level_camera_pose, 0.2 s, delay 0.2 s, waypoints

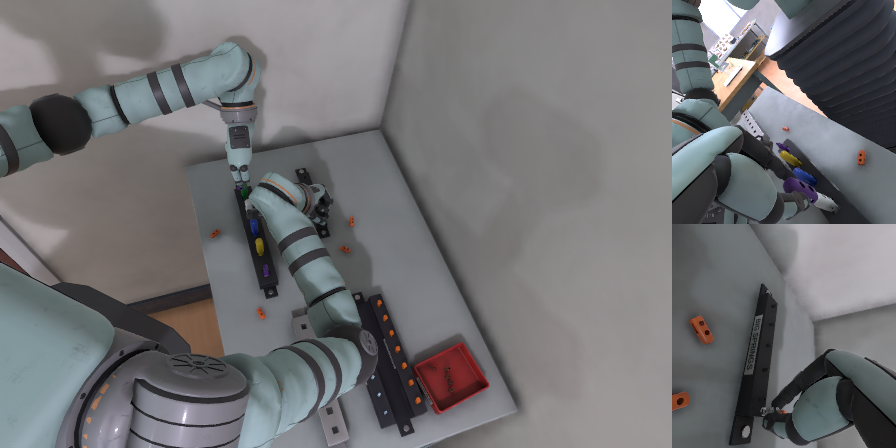R 46 830 529, 40 91 -14, 34 0 94, 0, tips 13 31 104, 13 49 106, 6 36 62. L -121 734 550, 0 100 0, -20 0 98, 5, tips 14 -26 105, 14 -50 106, 6 -38 53. Base. Camera 865, 7 85 53, 100 -9 0
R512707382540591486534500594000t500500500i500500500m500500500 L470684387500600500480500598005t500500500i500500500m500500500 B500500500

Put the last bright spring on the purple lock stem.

R512701381540591485534500594000t500502500i500499499 L470684387500600500479500598000t500492498i500508497
